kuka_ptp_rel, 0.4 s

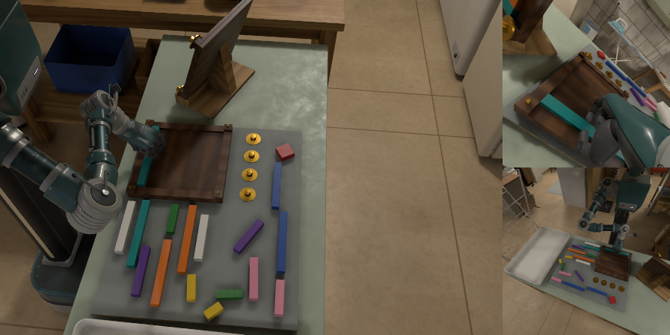R joints 58 20 -104 125 17 -100 104, 345 56 36, -2 -2 -100, 100 4 -2, 8, tips 18 30 107, 19 62 108, 6 45 63, -10 43 56, -22 42 50. Torso joints 731. Base. Camera 740 -774 1144, -6 59 -81, 99 10 -1

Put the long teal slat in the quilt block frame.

PTP_REL {A1 -0.01, A2 0.02, A3 0.01, A4 -0.14, A5 0.00, A6 0.15, A7 -0.06}
GRIP(13.2)
SET_thumb({thumb_x 0.0, thumb_y -5.3, thumb_z 0.9})
SET_index({index_x -0.4, index_y 6.5, index_z 1.1})
